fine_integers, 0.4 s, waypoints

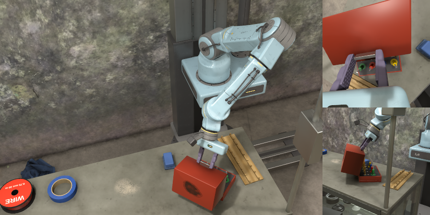R 551 -234 164, 36 -40 -84, -74 -67 0, 40. Camera 1367 -521 1250, -71 14 -69, 25 96 -7
55131,-23397,16388,25654,-11450,7586,3981

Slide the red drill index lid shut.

50728,-18375,13324,25145,-11060,8654,3180
